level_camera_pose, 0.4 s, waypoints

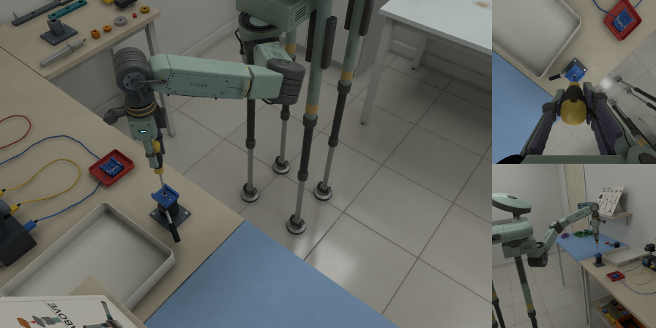R -230 764 677, 0 100 -1, -4 1 100, 31. Base. Camera 1025, -1 76 65, 100 1 0
R443691419500600499496501600031 B500500500

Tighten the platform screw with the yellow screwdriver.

R442692420500600500578500562022
